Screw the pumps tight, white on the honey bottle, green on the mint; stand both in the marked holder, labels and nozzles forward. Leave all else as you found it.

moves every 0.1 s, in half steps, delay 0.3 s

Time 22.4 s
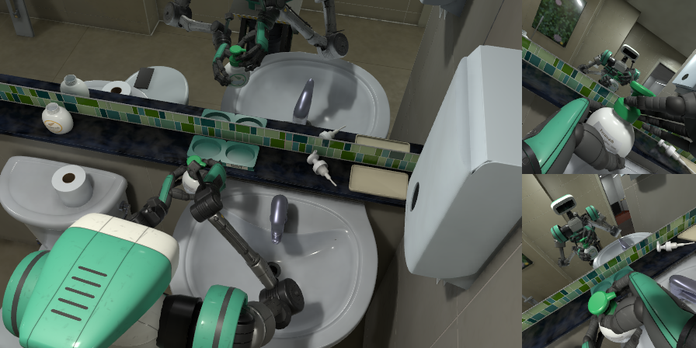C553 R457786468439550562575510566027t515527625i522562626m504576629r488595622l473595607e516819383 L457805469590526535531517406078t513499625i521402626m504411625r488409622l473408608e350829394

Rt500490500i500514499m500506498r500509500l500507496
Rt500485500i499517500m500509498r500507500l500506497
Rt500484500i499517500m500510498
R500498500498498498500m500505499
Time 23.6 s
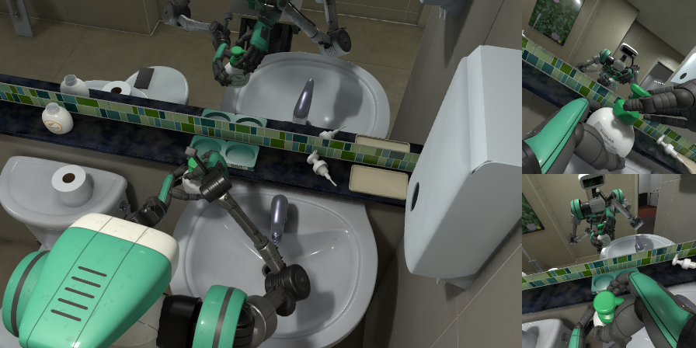C553 R457786468439573530551507586067t515506625i521588626m504587625r487607622l472604602e521809391 L457805469591526532529516406078t513499625i521402626m504411625r488409622l473408608e349828395

R492498501509414457500r500497500l500498501 L498498500500506500500
R492498497517416460500r500496500l500498501 L500498500498504500500
R495498495522414464500r500496500l500498501 L500498500498504500500
R497500494526412471500r500496500l500497501 L500498500500506500500
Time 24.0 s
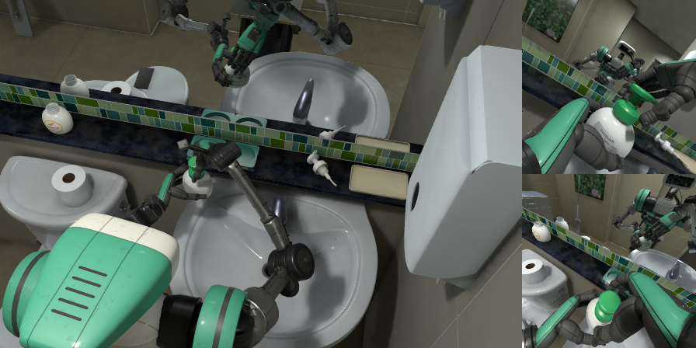C553 R456786468463593494492503600067t515506625i521588626m504587625r487606622l473601604e521796399 L457805469592526529525516405078t513499625i521402626m504411625r488409622l473408608e347827396

R498502496520410482500r500496500l500497502 L500498500500506500500
R500500498513408491500r500496500l500497502 L500498500500504500500
R502498500506406499500r500496500l500497502 L498498500500504500500
R502500502502404500500r500495500l500496502 L498500500500506500500
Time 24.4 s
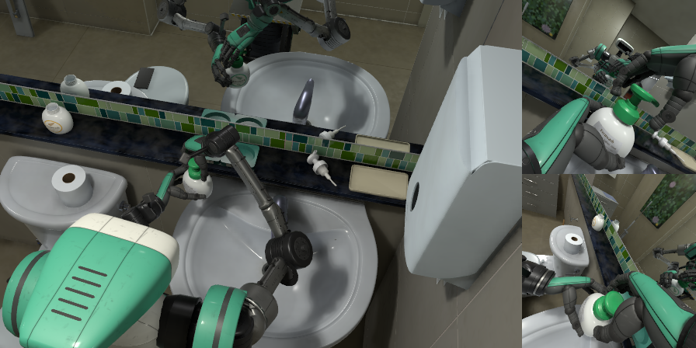C553 R456787468495600495433500574067t515506625i521588626m504587625r488601622l473598605e520789403 L457805469593526525521515404078t513499625i521402626m504411625r488409622l473408608e345825398

R500500502502404500500r500495500l500496502e460446530 L498500500500506500500
R500500502502408500500r500495500l500496501e469422527 L500498500498506500500
R502498502500426500500r500496500l500497501e469424521
R502498500500448502500r500496500e474444513 L500498498500502500500
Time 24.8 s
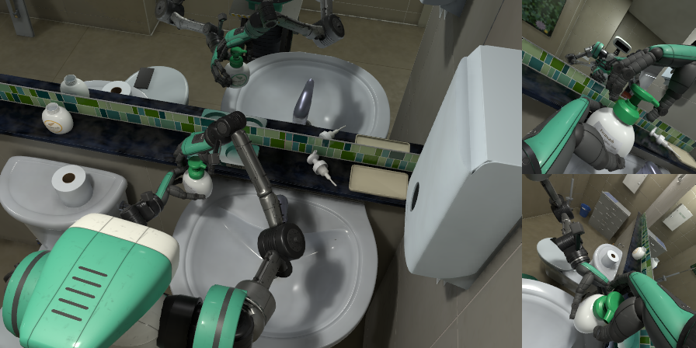C553 R457787468500600499401500513067t515506625i521588626m504587625r488596622l472594607e514784407 L457805469594527521518515403078t513499625i521402626m504411625r488409622l473408608e344823399

R502498500500474502500r500497500
hold
hold
hold
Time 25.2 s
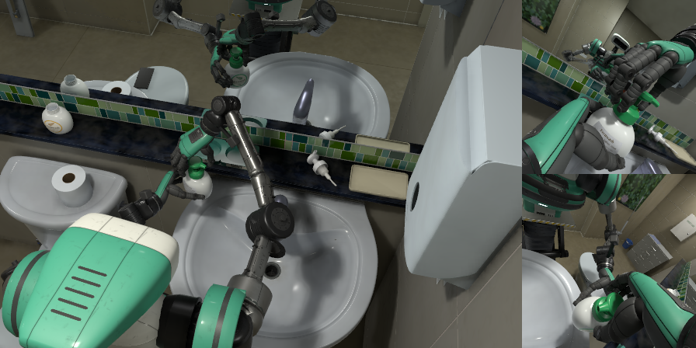C553 R456787468500600500409500458067t515506625i521588626m504587625r488590622l472590609e507769412 L457805469595527518515514402078t513499625i521402626m504411625r488409622l473408608e343822400

R500508498502500498500i500498500m500497500r500497500l500497500
R500516496t500506500i500493500m500492500r500492500l500491500e513506495 L500498498498500498500
R502516496t500509500i500489500m500488500r500488500l500488500e515500496
R502510498t500509500i500489500m500488500r500488500l500488500e510496497 L500498498498500498500
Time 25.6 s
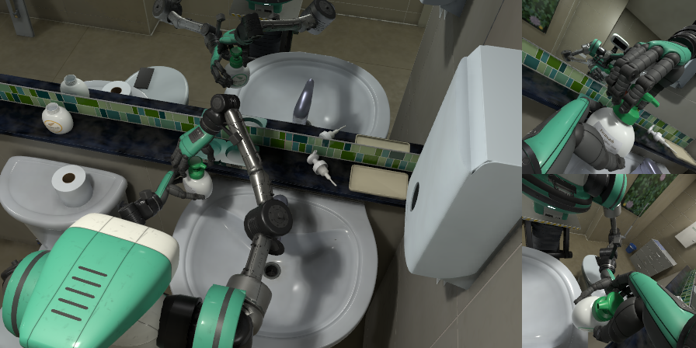C553 R457787468500600500411499455067t515506625i521588626m504587625r488588622l472590609e506768412 L457805469595526518515515402078t513499625i521402626m504411625r488409622l473408608e342822400

Rt500509500i500488500m500487500r500488500l500488500
Rt500509500i500488500m500501500r500489500l500495500
Rt500506500i500494500r500495500l500495500
Rt500506499i500497499m500495499r500497500
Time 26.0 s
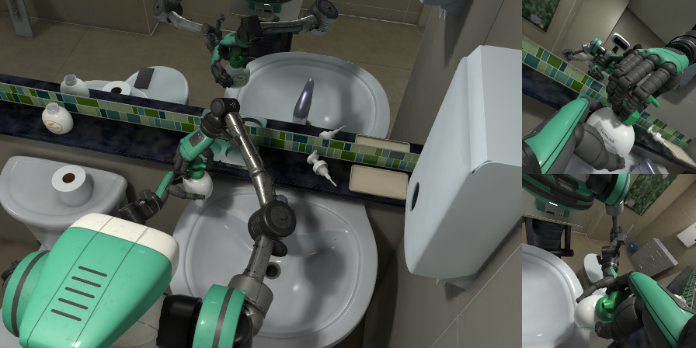C553 R457790468500600500411501455049t515513625i521577626m504577626r488577622l472577609e509769411 L457805469595525518515513402078t513499625i521402626m504411625r488409622l473408608e343822399

Rt501519496i499489497m500490498
Rt502524494i499485496m501489498
Rt502526493i499485496
Rt502528492i499483495m501489497
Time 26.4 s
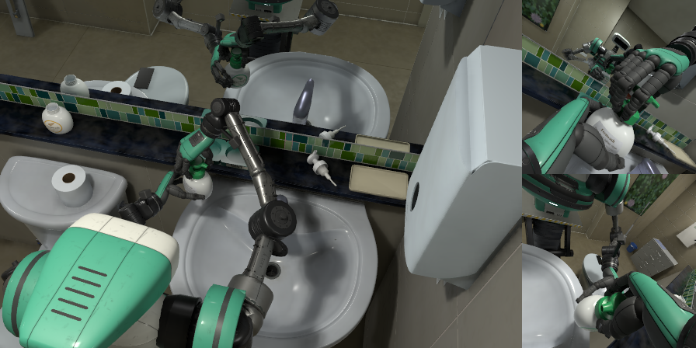C553 R457790468500600500411500455042t515517625i521573626m504576626r488567622l472569609e509769411 L457805469595525518515513402078t512499625i521402626m503411625r488409622l473408608e343822400

R500500500500502500500t501522494i500485496m500490497
R498500498500518500500 L500498498500494500500
R498500498500540500500t501523494i499484496 L500498496500484500500
R498500498500568498500t502527493i499483496m501489497 L503498494502474500500
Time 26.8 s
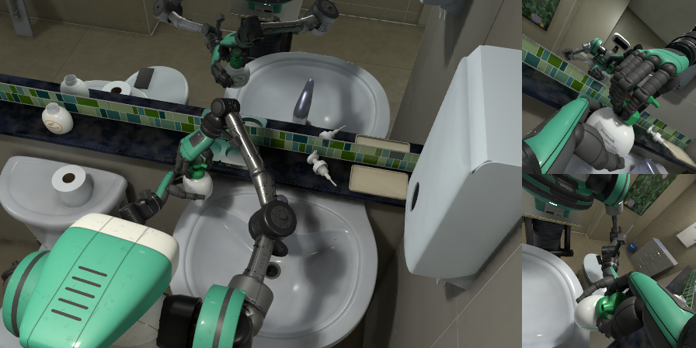C553 R457790468500600500411500455039t516519624i521572626m504575626r488567622l472568609e509769411 L457805469595525518515513402078t512499625i521402626m503411625r488409622l473408608e343822400

R496500500500588498500t502524494i499485496m501490497 L505498495502466500500
R494500499502598500500t502527493i499483496m501489497e571510458 L503498492500460500500e571544462
R494500501502600500500t503531491i498482495m500488497 L503498492500460500500
R494498501500598502500t502527493i499484496m500489497 L503496494502460500500
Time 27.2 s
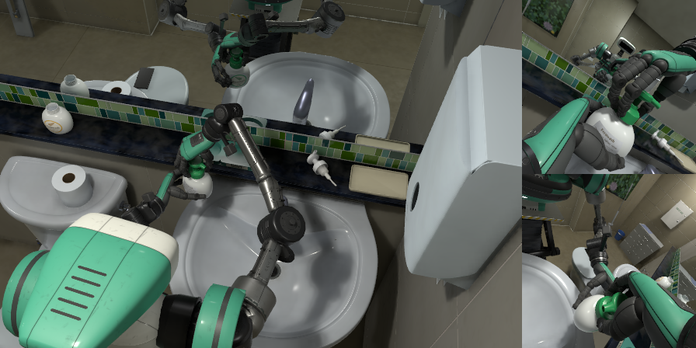C553 R456790468501600500402501483039t515519624i521572625m503574626r488567622l472568609e516772408 L457805469593525528525513404078t513499625i521402626m503411625r488409622l473408608e348827396

R494500503500598502500t503531491i499482495m500488496 L503498494502460500500e573522474
R495500505502600500500t503532490i499481494m501488496 L505498495500460500500e561508499
R495500505502600500500 L507498495500462500500e550496524
R495500507500600500500 L504498496502462500500e549492530
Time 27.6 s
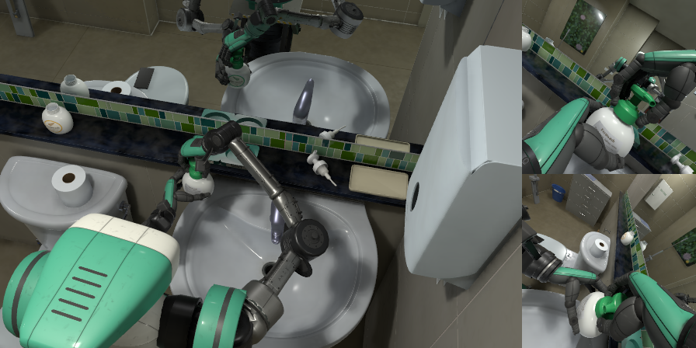C553 R455790468501600499415501553039t515519624i521571625m503574626r488567622l472568609e529773400 L457805469581525554552513416078t513499625i521402626m503411625r488409622l473408608e364836388

R497500508500600500500i499482495 L504498496502460500500
R499498508502600500500 L507498495500460500500
R501498506502600500500 L507498493500462500500e570494502
R501500506500600498500r500496499e429466536 L507498493500462500500e563486513
